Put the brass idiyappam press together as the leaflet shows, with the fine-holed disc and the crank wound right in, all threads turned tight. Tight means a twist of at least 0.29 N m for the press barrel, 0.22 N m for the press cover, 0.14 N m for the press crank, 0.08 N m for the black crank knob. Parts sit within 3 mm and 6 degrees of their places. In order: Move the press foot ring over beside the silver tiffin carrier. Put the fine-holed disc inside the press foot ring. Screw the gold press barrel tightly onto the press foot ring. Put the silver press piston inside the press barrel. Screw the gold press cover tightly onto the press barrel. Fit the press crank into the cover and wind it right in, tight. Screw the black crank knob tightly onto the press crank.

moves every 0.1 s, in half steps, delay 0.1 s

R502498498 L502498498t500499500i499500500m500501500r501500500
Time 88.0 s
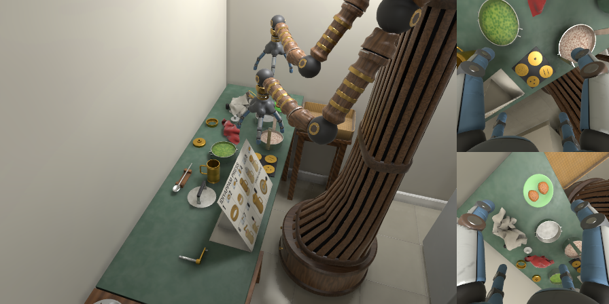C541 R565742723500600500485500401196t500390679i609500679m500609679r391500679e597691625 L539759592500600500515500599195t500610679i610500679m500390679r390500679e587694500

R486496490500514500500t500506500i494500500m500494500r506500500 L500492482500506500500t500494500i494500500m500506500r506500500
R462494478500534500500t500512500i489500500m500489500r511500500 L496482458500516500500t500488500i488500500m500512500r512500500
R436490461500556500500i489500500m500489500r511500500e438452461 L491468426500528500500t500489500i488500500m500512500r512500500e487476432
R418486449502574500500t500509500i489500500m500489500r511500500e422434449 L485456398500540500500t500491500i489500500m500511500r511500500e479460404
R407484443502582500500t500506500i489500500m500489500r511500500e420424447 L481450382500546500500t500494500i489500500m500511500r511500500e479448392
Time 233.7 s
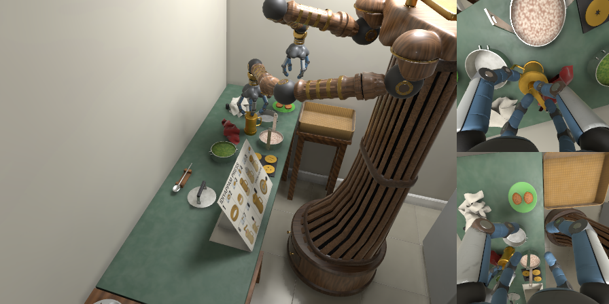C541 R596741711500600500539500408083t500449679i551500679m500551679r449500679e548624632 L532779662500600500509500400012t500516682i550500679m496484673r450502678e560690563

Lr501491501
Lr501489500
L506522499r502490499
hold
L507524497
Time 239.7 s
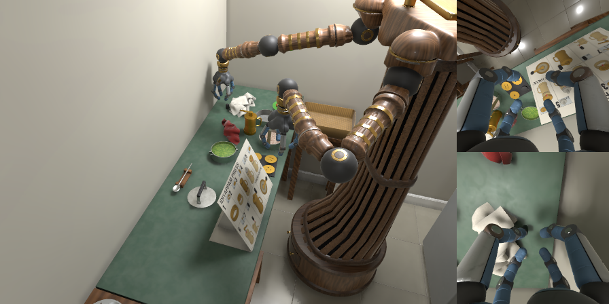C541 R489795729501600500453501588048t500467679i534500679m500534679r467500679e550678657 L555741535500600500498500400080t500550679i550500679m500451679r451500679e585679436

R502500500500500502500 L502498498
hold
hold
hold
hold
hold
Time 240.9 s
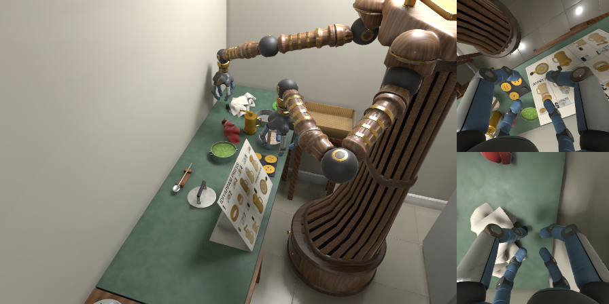C541 R489795728500600500453500588048t500467679i534500679m500534679r467500679e550678657 L555741534500600500499500400080t500550679i550500679m500451679r451500679e585679435

R502542502t500498500
R502538502
R502536500
R502532498 L504498501
R504526499
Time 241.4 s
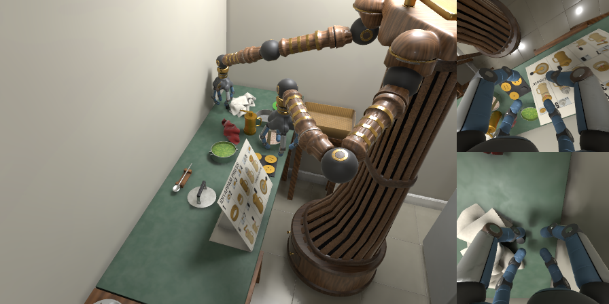C541 R488805729500600500453500588052t500464679i535500679m500536679r464500679e553687662 L555741535500600500499500400080t500550679i550500679m500451679r451500679e585679435

R502518498
R502510498
R504504501
hold
hold
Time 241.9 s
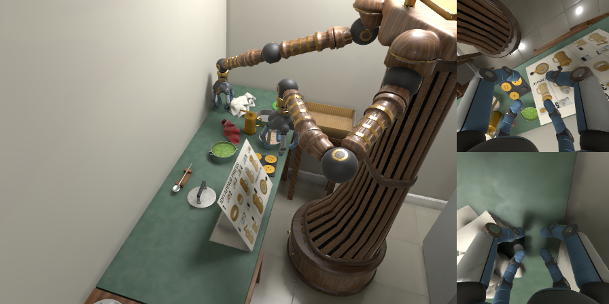C541 R488811729500600500453500588052t500464679i535500679m500536679r464500679e556691665 L555741535500600500499500400080t500550679i550500679m500451679r451500679e585679435

hold
R507496497
R511496495
R513496496e498496500
R514498498e498496502
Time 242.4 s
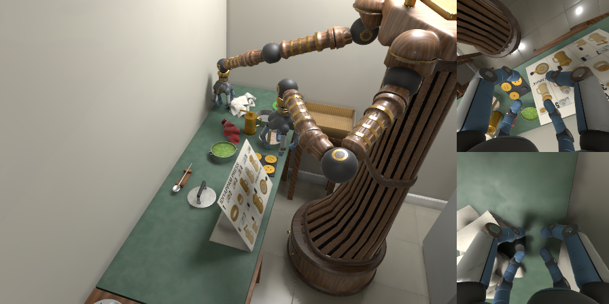C541 R489810729500600500453500588052t500464679i535500679m500536679r464500679e555690664 L555741535500600500499500400080t500550679i550500679m500451679r451500679e585679435

R513498496
R515498496
R513496496
R512496498
R512496498
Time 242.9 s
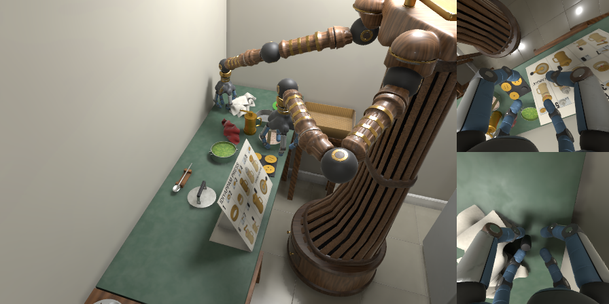C541 R492811728500600500453500588052t500464679i535500679m500536679r464500679e554688661 L555741535500600500499500400080t500550679i550500679m500451679r451500679e585679435

R513498496
R515498496
R514498498
R512498500
R506498499
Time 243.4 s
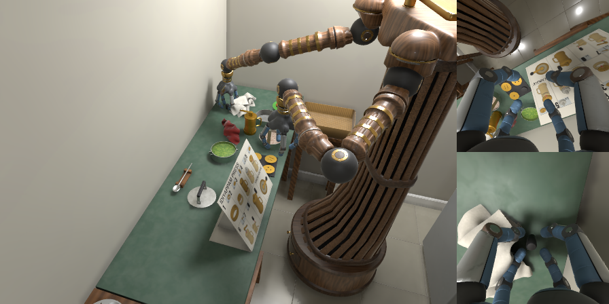C541 R495810727500600500453500588052t500464679i535500679m500536679r464500679e553687658 L555741535500600500499500400080t500550679i550500679m500451679r451500679e585679435

hold
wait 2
Rt500505500i496500500m500496500r505500500
hold
Ri496500500m500496500r505500500
Rt500505500i495500500m500495500r505500500
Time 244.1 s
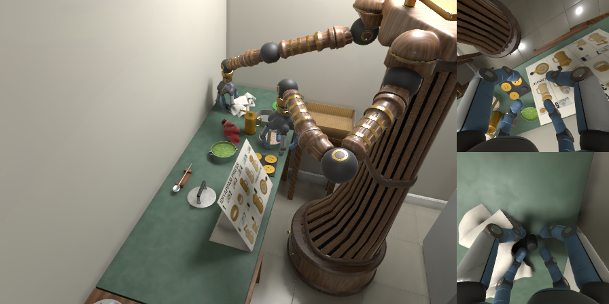C541 R495810727500600500453500588049t500466679i534500679m500534679r466500679e552687657 L555741535500600500499500400080t500550679i550500679m500451679r451500679e585679435

Rr505500500
Rt500505500i495500500m500496500r505500500
Rt500505500i495500500m500495500r505500500
Rt500505500i495500500m500495500r505500500
Rt500505500i495500500m500495500r505500500
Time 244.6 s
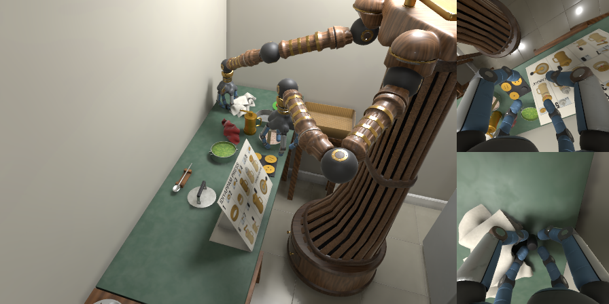C541 R495810727500600500453500588034t500474679i527500679m500528679r474500679e552687657 L555741535500600500499500400080t500550679i550500679m500451679r451500679e585679435

Rt500505500i495500500m500495500r506500500
Rt500505500i495500500m500495500r506500500
Rt500505500i495500500m500495500r506500500
Rt500505500i495500500m500495500r506500499
Rt500502499i497500499m500497499r504500498
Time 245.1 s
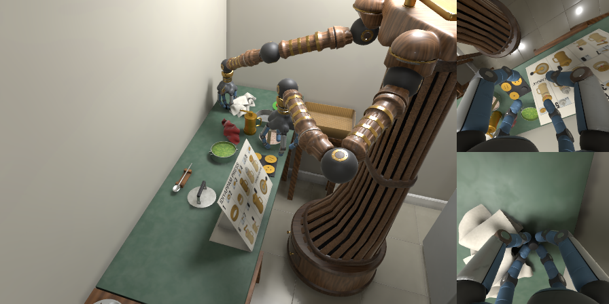C541 R495810727500600500453500588021t500481679i521500679m500521679r481500680e552687657 L555741535500600500499500400080t500550679i550500679m500451679r451500679e585679435

Rt500505497i492500495m500491495r509500495
Rt500509494i486500491m500486491r514499491
Rt500510494i485500491m500485491r516500491
hold
Rr515500492
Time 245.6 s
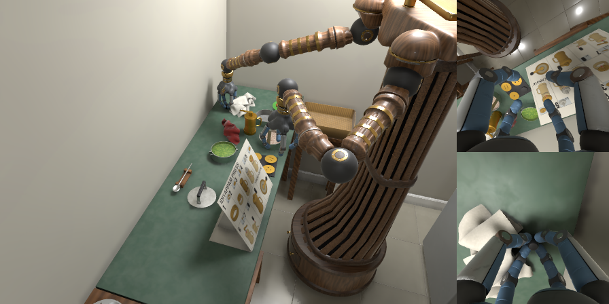C541 R495811727500600500453500588017t500483678i519500678m500520678r482500679e552687657 L555741535500600500499500400080t500550679i550500679m500451679r451500679e585679435

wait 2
R502470498500490500500
R502440498500480500500
R503408494500470500500e481438467
R508394487500460500500e477426460
R512402469500446500500e479430449
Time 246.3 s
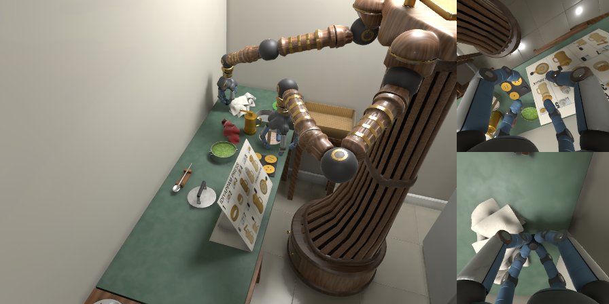C541 R495799727500600500441500581017t500483678i519500678m500520678r482500679e549679652 L555741535500600500499500400080t500550679i550500679m500451679r451500679e585679435

R519424452500434498500e487440436
R523442437500424498500e492452426
R527454425500420498500e498458419
R532460420500418498500e502458417 L502500500
R532458418500418498500e505456420
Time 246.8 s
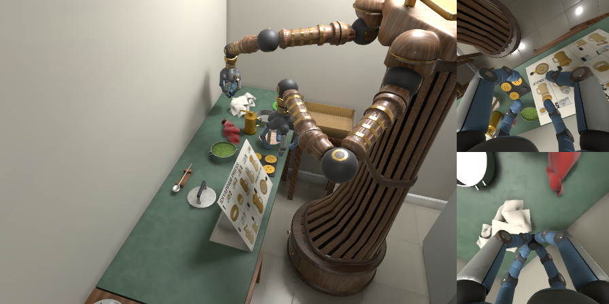C541 R500780713499600500405499531017t500483678i519500678m500520678r482500679e546661632 L555741535500600500499500400080t500550679i550500679m500451679r451500679e585679435

R532460418500418498500e509458424
R532462416500418498500e515458425 Le498498502
R532460418500418498500e519456424
R532460418500418498500e520462430
R530460417499418496500e524460433
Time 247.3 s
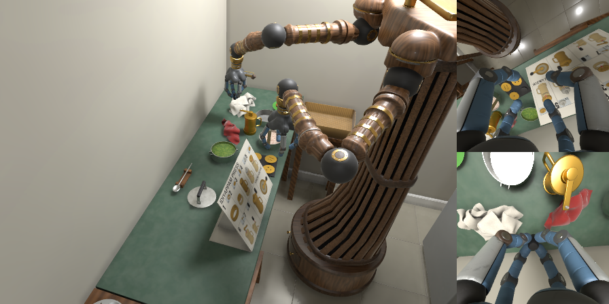C541 R508769691499600500411499455017t500483678i519500678m500520678r482500679e549646609 L555741534500600500499500400080t500550679i550500679m500451679r451500679e585679435

R529462421500420498500e528460433
R529476427500424498500e526470443
R525488439498432498500
R515506466498456498500
R505522491500482500500
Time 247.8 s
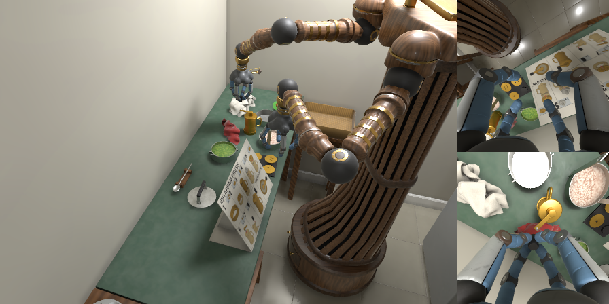C541 R516761670500600500463500407017t500483678i519500678m500520678r482500679e557635592 L555741534500600500499500400080t500550679i550500679m500451679r451500679e585679435

R501520504500494500500
R501510504
hold
hold
hold
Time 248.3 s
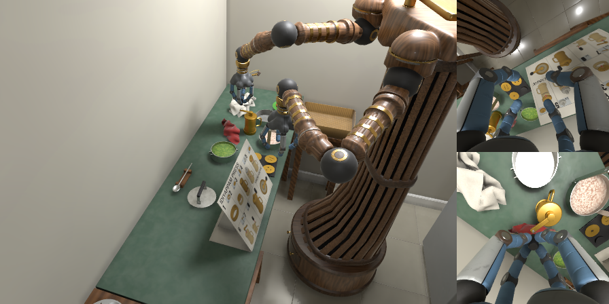C541 R516765669500600500472500404017t500483678i519500678m500520678r482500679e557638591 L555741535500600500499500400080t500550679i550500679m500451679r451500679e585679435

hold
hold
hold
R501502504
R503502507
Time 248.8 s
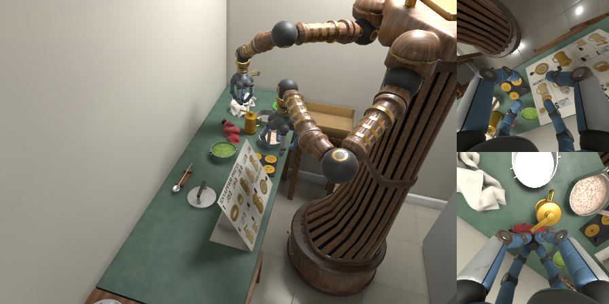C541 R516765669500600500472500404017t500483678i519500678m500520678r482500679e557638591 L555741534500600500499500400080t500550679i550500679m500451679r451500679e585679435

R503500505
hold
hold
R504500503500498500500
R506504503500494500500
R505508505498490500500
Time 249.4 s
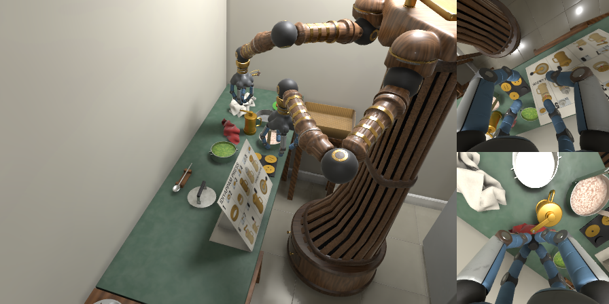C541 R516765669500600500472500404017t500483678i519500678m500520678r482500679e556638591 L555741534500600500499500400080t500550679i550500679m500451679r451500679e585679435

R505510505498488500500
R504510503500488500500e495508509
R502510500500488500500m499487493r515499492
R502510500500488502500
R504512503500488502500
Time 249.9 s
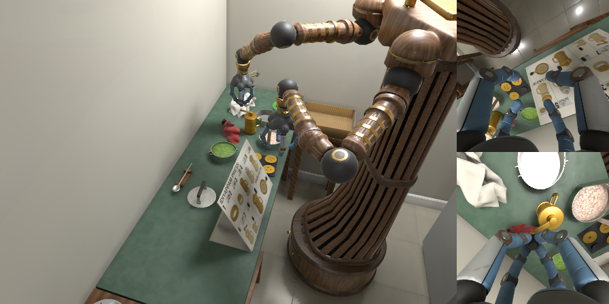C541 R517768669500600500483500401017t500483678i519500678m500520678r482500679e556639592 L555741534500600500499500400080t500550679i550500679m500451679r451500679e585679435

R504510503500488500500
R502510502500488500500
R502510502500488500500
R502508502500488500500
R502506502500488500500
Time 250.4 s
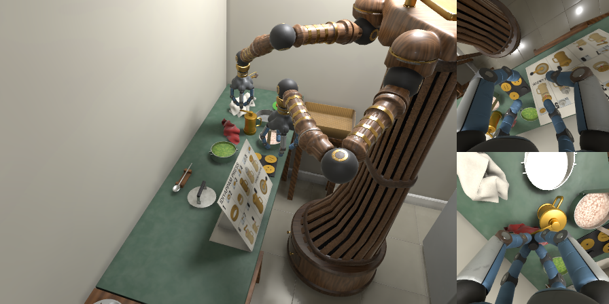C541 R517771669500600500493500400017t500483678i519500678m500520678r482500679e555642593 L555741534500600500499500400080t500550679i550500679m500451679r451500679e585679435

R502506502500488500500
R504506503500488502500e497506506
R504506503500488502500
R504506503500488500500
R502504502500488500500
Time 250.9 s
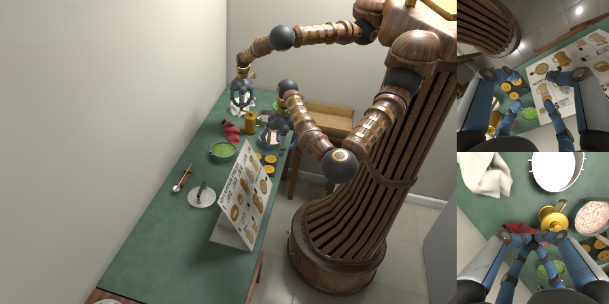C541 R517773669500600500506500400017t500483678i519500678m500520678r482500679e555643593 L555741534500600500499500400080t500550679i550500679m500451679r451500679e585679435

R502502502500490500500
R504498503500494500500
hold
hold
R504500503500506500500i487499493m501486493r515500492
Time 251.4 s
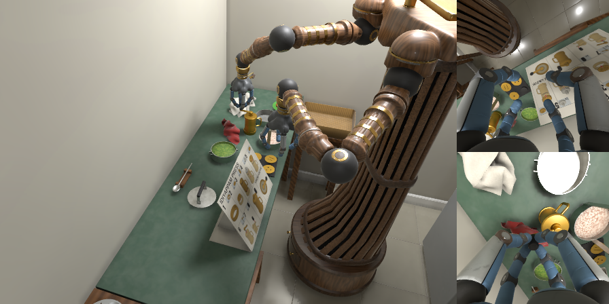C541 R516774669500600500513500401018t500483678i519500678m499520678r482500679e555643593 L555741534500600500499500400080t500550679i550500679m500451679r451500679e585679435

R504500503500540500500t500511494i485499492m501484492r517500490e497504506
R504500503500578500500t500512493i484499491m501484491r518500489
R504502503500594500500i484500491r518500490e497506506
R504500503500596500500
R504500503498596500500e497504506
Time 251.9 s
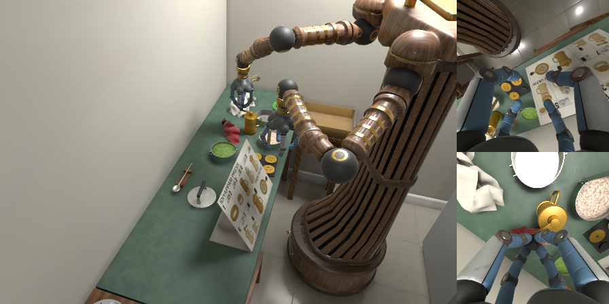C541 R517774669500600500466500406017t500483678i519500678m500520678r482501679e555643593 L555741534500600500499500400080t500550679i550500679m500451679r451500679e585679435

R504500501498596500500
R504500501500596500500e497508504
R504500501500596500500
R504500501500596500500e497506506
R504500501500596500500
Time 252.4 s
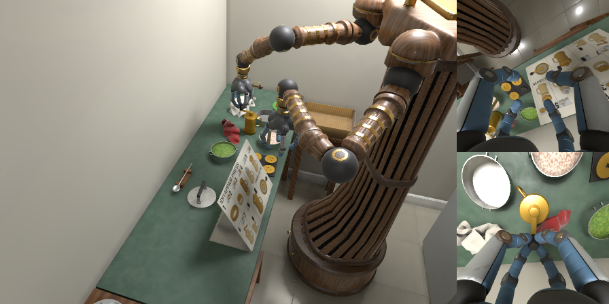C541 R517774669500600500405500470017t500483678i519500678m501520678r482501679e555644593 L555741534500600500499500400080t500550679i550500679m500451679r451500679e585678435

R504500501500594500500e497506506
R504500501500592500500t500511494m499483491r517499490
R504500501500592500500e497504506
R504500501500592500500
R502500500500592502500e497504506
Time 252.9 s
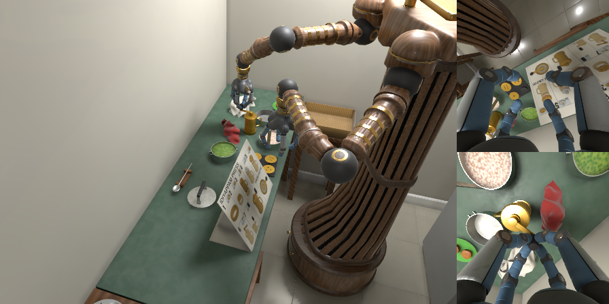C541 R517774669500600500417500555017t500483678i519500678m500520678r482501679e555643592 L555741534500600500499500400080t500550679i550500679m500451679r451500679e585679435

R502500500500592502500
R502500500498592500500e497506506
R502500500498592500500
R502502502500592500500e497510504
R502500502500592500500
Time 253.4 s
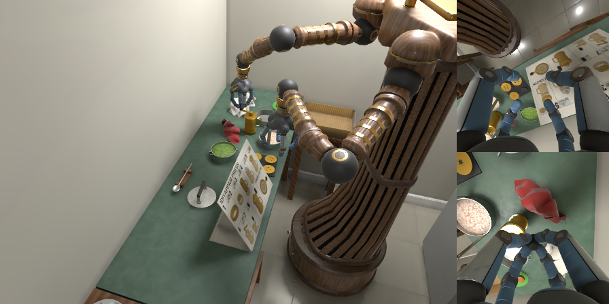C541 R517774669500600500489500599017t500483678i519500678m500520678r483501678e555643592 L555741534500600500499500400080t500550679i550500679m500451679r451500679e585679435

R502500502500592500500e497506506
R502500502500592500500
R502500502500592500500e497506506
R502500502500592500500
R502500502500592500500e497504506
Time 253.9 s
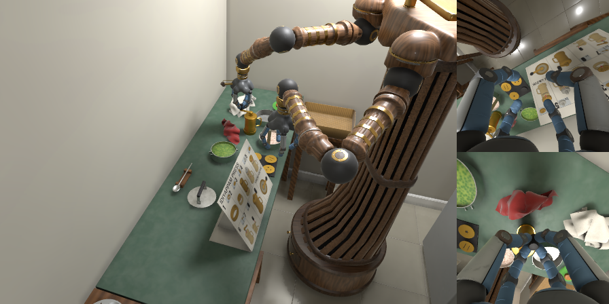C541 R517774669500600500569500572017t500483678i519500678m500520678r483501678e555644592 L555741534500600500499500400080t500550679i550500679m500451679r451500679e585679435

R502500502500592500500
R502502502500594500500e497508504
R504500503500594500500
R504500503500594500500e497506506
R504502503500594500500
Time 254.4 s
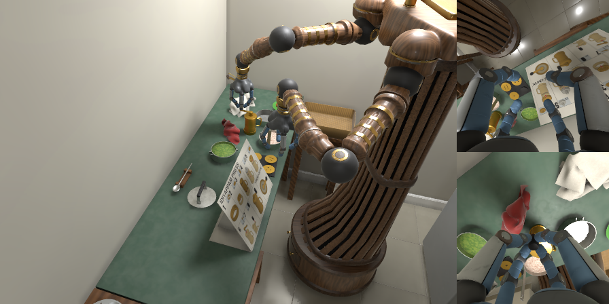C541 R516774669500600500600500492017t500483678i519500678m500520678r482500678e555644593 L555741534500600500499500400080t500550679i550500679m500451679r451500679e585678435

R504500503500594500500e497508506
R504500503500596500500e497504506
R504502503500590500500
R504502503500556500500
hold
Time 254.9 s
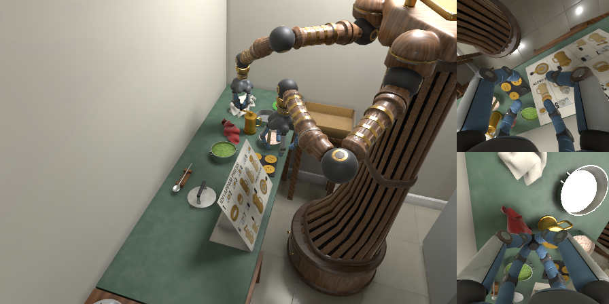C541 R516774669500600500557500418017t500483678i519499678m500519678r482500679e555644593 L555741534500600500499500400080t500550679i550500679m500451679r451500679e585679435

R504500503500502500500
hold
R502500502500500500500
hold
hold
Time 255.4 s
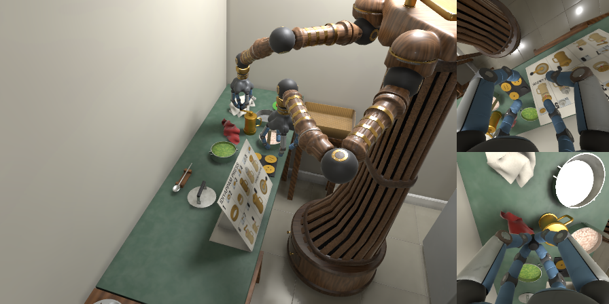C541 R516774669500600500549500413017t500483678i519500678m500519678r482500679e555645592 L555741534500600500499500400080t500550679i550500679m500451679r451500679e585679435

hold
R502500502500500500500
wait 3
Ri485501492m499484491r516499491
Rt500505497i493500496m499492496r508499496
R504500503500498500500t500499500i500499500m500500501r500500501
Ri501500500m500501500r499500500
Rt500499500i502500500m500502500r498500500
Rt500498500i502500500m500502499r498500499
Rt500497499i503500499m500503499r497500499
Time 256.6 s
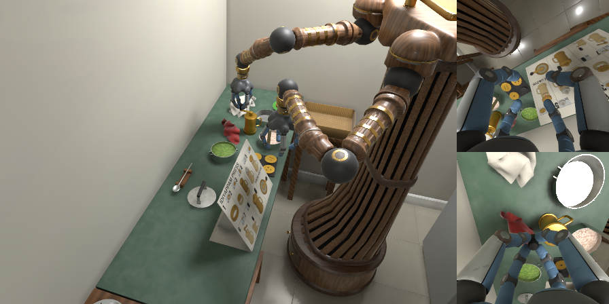C541 R516774669500600500549500413021t500481679i521500679m500521679r480500679e555645592 L555741534500600500499500400080t500550679i550500679m500451679r451500679e585679435

R502500500t500494500i504500500m500505500r494500499
Rm500504500r495500500
Rm500501501r497500501
hold
R502498502
